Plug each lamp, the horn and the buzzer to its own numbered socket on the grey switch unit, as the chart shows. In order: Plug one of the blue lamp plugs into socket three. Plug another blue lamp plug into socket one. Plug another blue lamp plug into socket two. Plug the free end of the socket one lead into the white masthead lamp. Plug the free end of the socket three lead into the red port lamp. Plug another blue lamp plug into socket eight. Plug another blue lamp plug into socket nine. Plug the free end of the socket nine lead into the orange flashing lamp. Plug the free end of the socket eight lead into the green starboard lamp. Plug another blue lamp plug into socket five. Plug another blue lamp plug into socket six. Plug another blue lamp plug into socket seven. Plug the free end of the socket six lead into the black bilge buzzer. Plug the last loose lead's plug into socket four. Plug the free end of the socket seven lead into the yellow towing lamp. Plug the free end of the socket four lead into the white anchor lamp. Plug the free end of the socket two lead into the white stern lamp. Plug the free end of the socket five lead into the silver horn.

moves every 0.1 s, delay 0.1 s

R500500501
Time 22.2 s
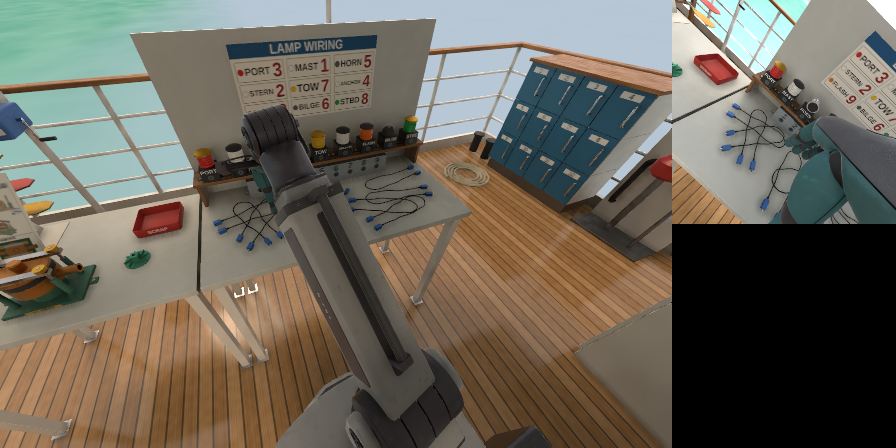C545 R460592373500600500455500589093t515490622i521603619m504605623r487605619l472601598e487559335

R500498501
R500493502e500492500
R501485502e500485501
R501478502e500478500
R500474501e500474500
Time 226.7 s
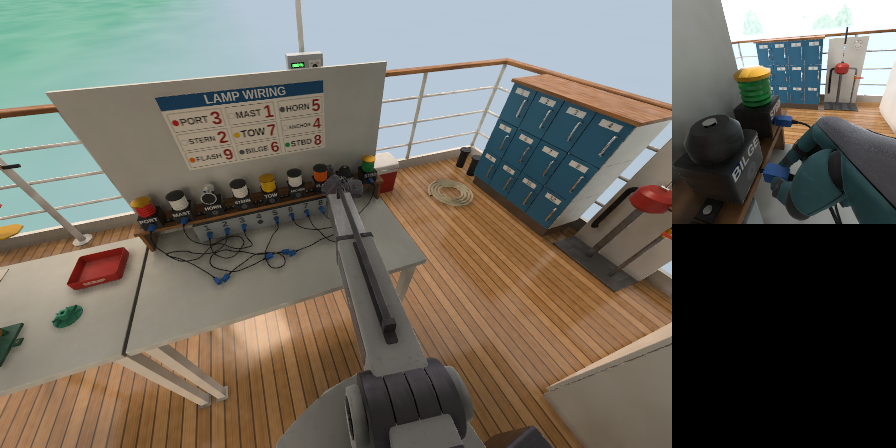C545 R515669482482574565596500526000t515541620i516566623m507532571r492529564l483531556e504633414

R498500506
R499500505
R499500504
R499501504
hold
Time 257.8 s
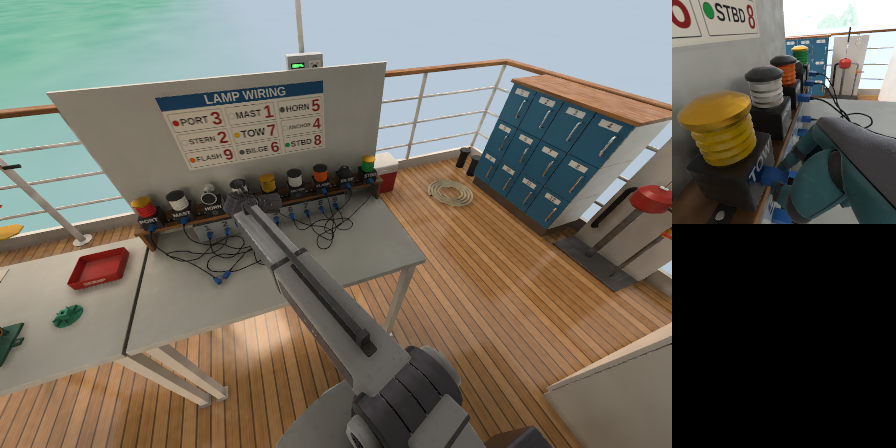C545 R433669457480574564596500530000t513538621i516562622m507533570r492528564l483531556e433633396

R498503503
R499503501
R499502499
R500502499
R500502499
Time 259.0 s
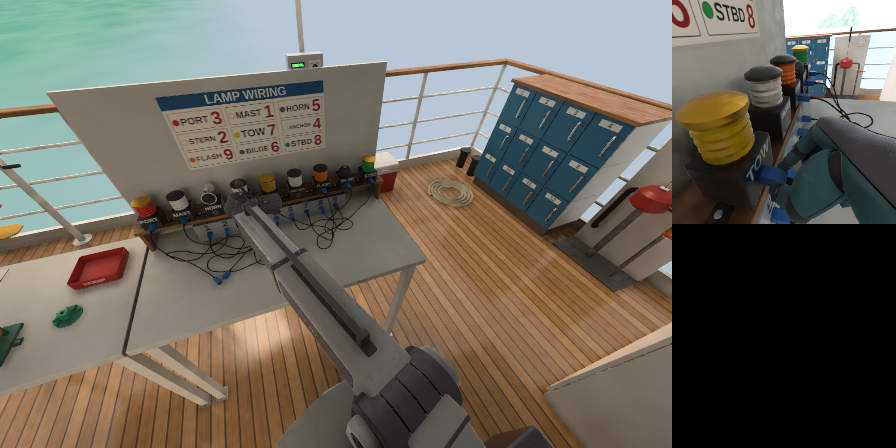C545 R433669456480574564595500530000t515537621i516563622m507533570r492528564l483531557e434633394

R502486487t500499500i500499500r500501500
R502481473499498500500t500497500i499500500
R501480461496495498500t500492500i499505500m500500504r500500503l500500504
R501485464489487495500t500489501i499508501m500501506r500500503l500500505
R499492473481478491500i500506500m500502511r499502509l500500505
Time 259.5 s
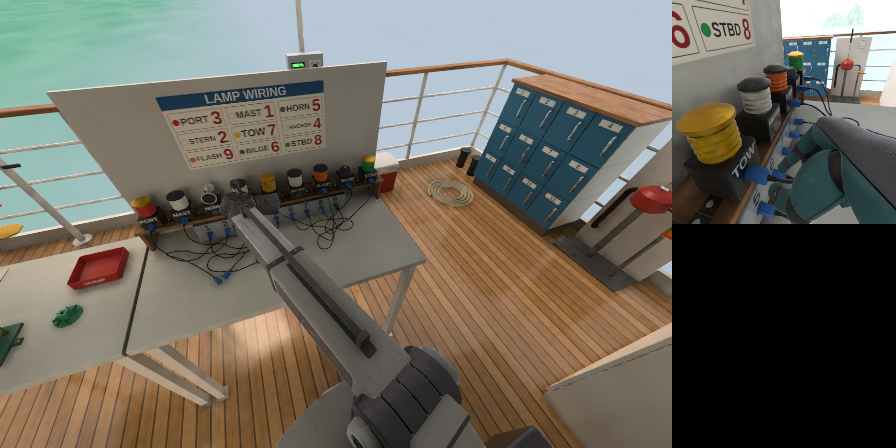C545 R434662445478576561594500534001t515533621i515565623m507533571r492529566l483531557e436626384

R498498480478473488500i500502500m500501506l500501508
R497501483479472486500m500501504r499501506l500500504
R497503485480472483500m500501503r500501505l500501507
R496504486482472481500r500501503
R494507486484472480500m500501503
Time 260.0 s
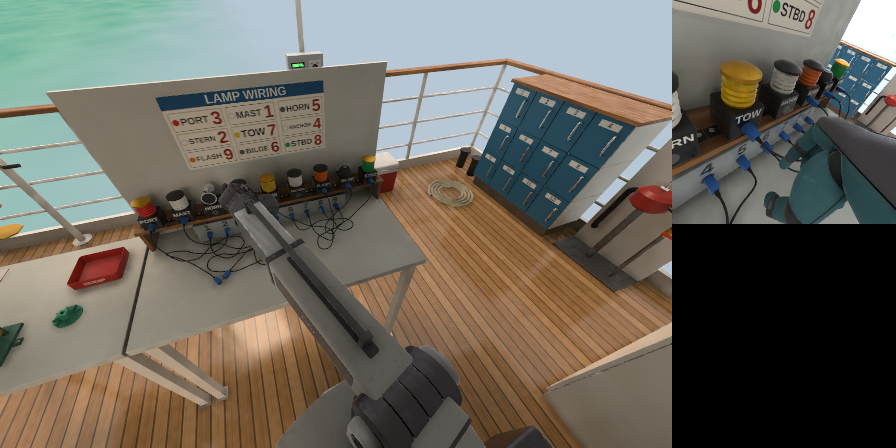C545 R432661432480596520569499572013t515524622i515570623m507534580r491530576l482531566e442616380

R493509486486472478500m500501503l500501502
R493511487489472477500m499501503l500501502
R493512487491472476500
R492513486494472475500m500501502
R491513485496472475500m500500502l500500501
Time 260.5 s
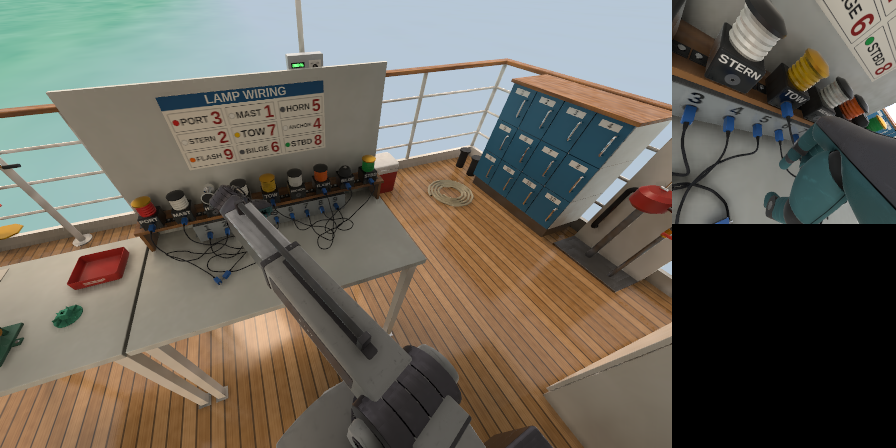C545 R430666423518598496523499597014t515524622i515570623m506536585r491532578l482532570e435618379

R491514484499472475500
R491514483502473475500m500500501
R492516481505473475500
R493518480506474477500
R495521482506478482500
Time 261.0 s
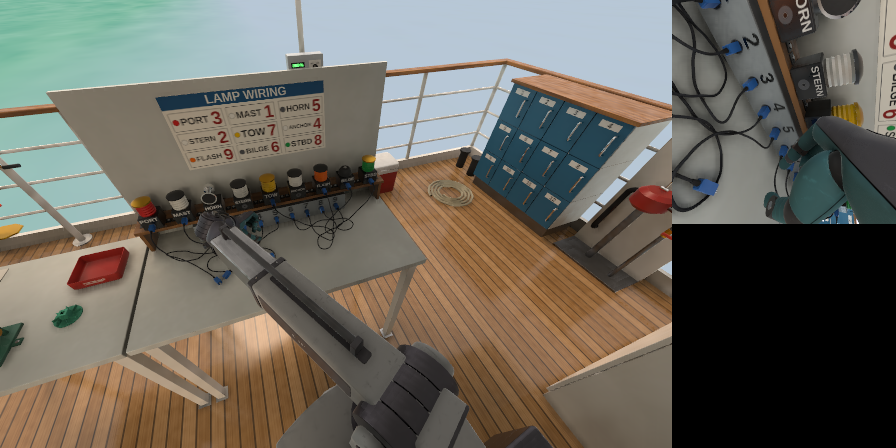C545 R427673415559579517472500596014t515524622i515570623m506536587r491532578l482532570e427630364

R497522486505484488500
R499519492503492494500
R501515497
R502508500500500500500
hold
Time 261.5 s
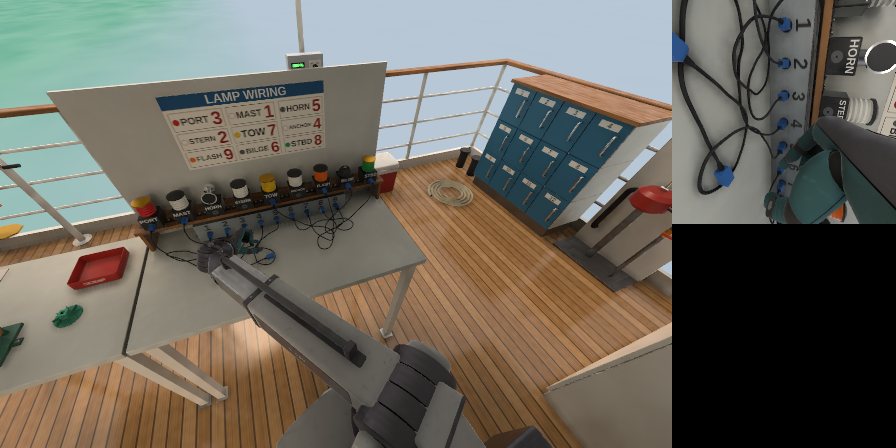C545 R425683409567564538450500587014t515524622i515570623m506536587r491532578l482532570e428644352

hold
hold
R504511503
R507523505
R509531506500499500500
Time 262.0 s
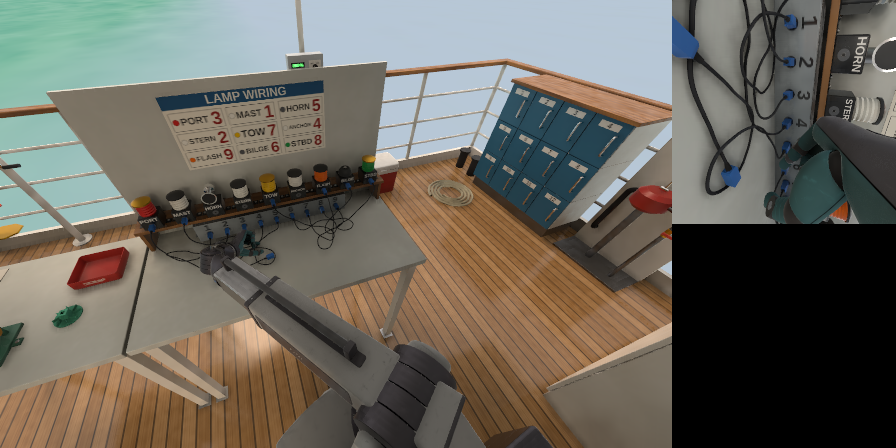C545 R426686409567564538450500587014t515524622i515570623m506536587r491532578l482532570e429646353

R510534505
R508532504
R505526503
R503517502
R502510501
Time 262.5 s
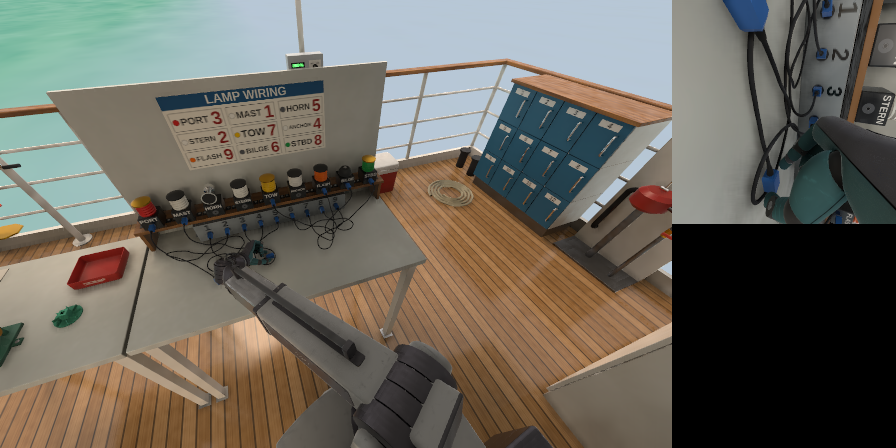C545 R430702411567564539449500586014t515524622i515570623m506536587r491532578l482532570e432660354

hold
R501501501
Rt501500500
hold
Rt501502500i500499500
Rt501505500i500496500
Ri500495500
Rt500504500i500495499
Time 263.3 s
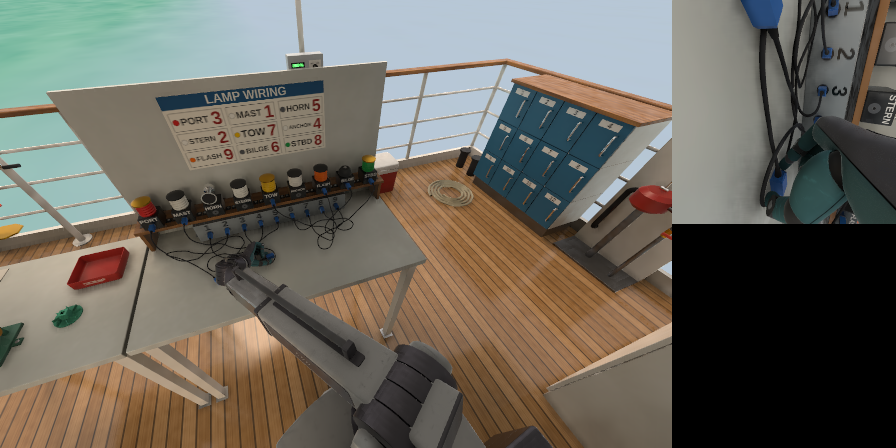C545 R430704411567564539449500586012t515526622i515569623m506536587r491532578l482532570e432662354

Rt500504500i501495499
Rt500504500
Rt500504500i500501500
Rt500504500i499503501
Rt500504500
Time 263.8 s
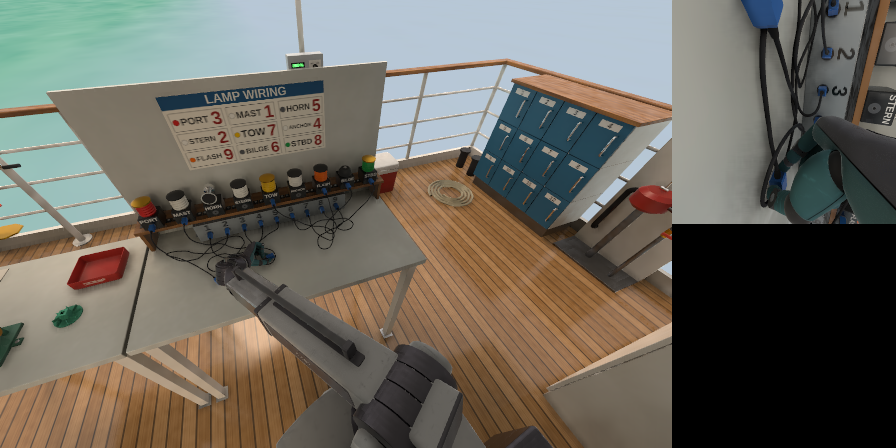C545 R430704411567564539449500586002t515532622i516563622m506536587r491532578l482532570e432662354

Rt500504500i500501500
Rt500504500i500497500
Rt500504500
Rt500501499i500502500
Rt502514494i502488497m500499498r500499497l501500499
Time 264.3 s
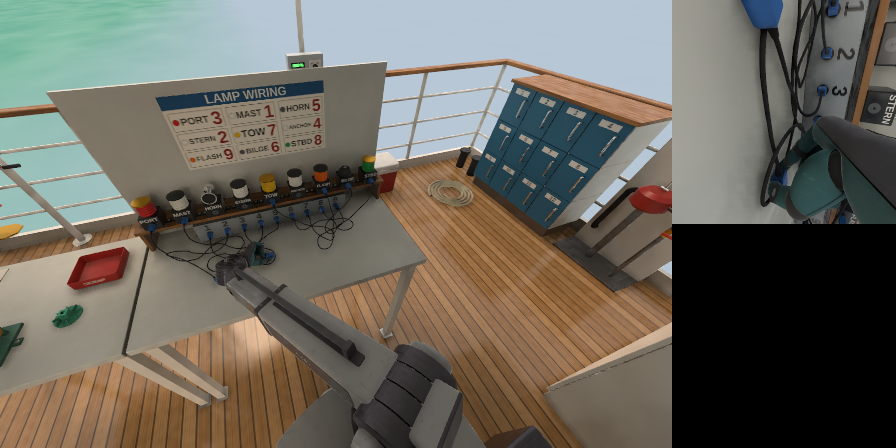C545 R430704411567564539449500586000t515537622i515565623m506536587r491532578l482532570e432662354

Rt504527485i505472490m500498496r500499496l501499496
Rt505534479i507462483m500498496l502499496
Ri507464484m500498496r500499496l502499496
Rm500498496r500499496l502500496
R501499501m500498496r500499496l501499496
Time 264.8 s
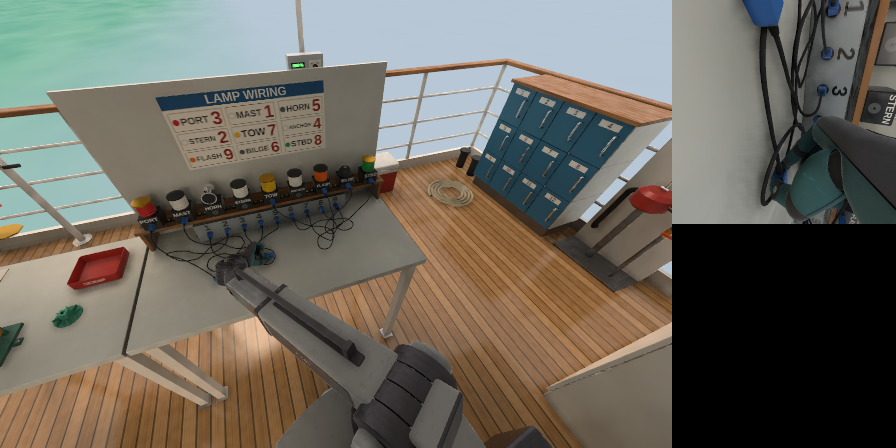C545 R430704411567564539449500586000t516540621i516564622m506535583r491530574l483531565e432662354

R501492502m500498496r500499496l501499496
R503483504500498500500m500499496r500499496l500499496
R510473510500492500500t505532481m501499496r500499496
R517465515500484500500m501499496r500499496
R523465519500476500500m500499496r500499496l500501498
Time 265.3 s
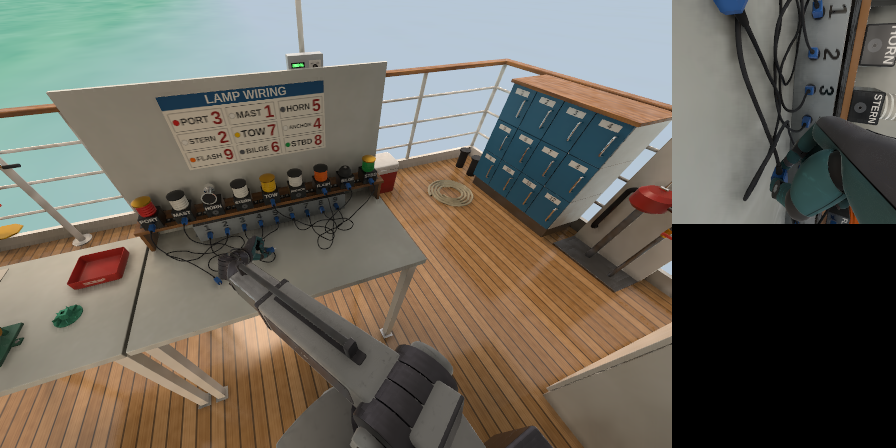C545 R433695414563564544443500582000t516540621i516564622m507533579r492529569l484530559e436656355

R526469521500472500500m500499496r500500496
R527474521500470500500m500499496r500500496
R527476520500470500500m500499496
R525480517501473500500
R522483515501478501500m500500497r500500497
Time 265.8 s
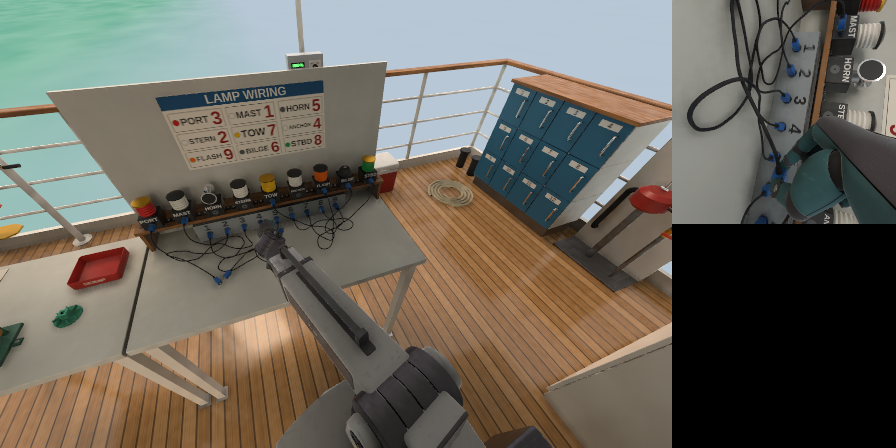C545 R444680425534564569410502543000t516540621i516564622m507532573r492528565l483531557e465642360

R520486515501481501500
R521487515501480500500
R523486516500478500500
R524484517500477500500
R526482522500475501500
